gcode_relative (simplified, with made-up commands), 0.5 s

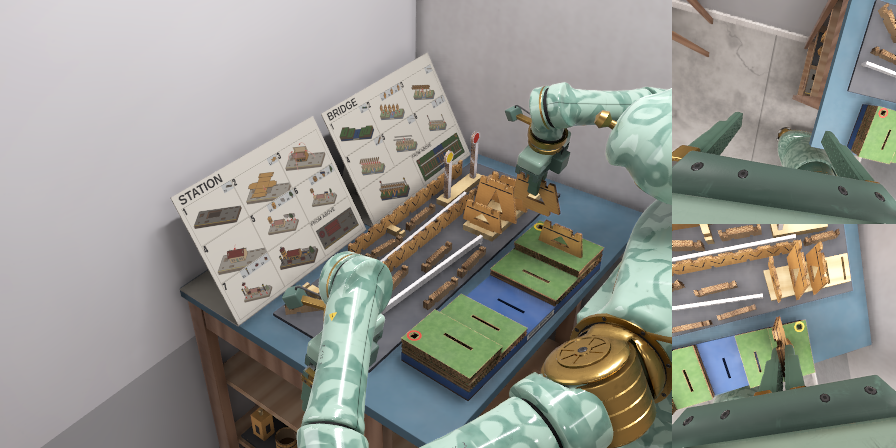R 454 -320 200, 17 -21 -96, -3 -98 21, 5. L 426 300 204, 20 0 -98, -1 -100 0, 110. Base. Camera -102 850 1037, 55 -59 -59, -75 -65 -5

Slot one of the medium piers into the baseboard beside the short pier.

T1 G91 G1 X-43.6 Y63.7 Z-61.4 A-3.7 B0.0 C-0.4 S0.1
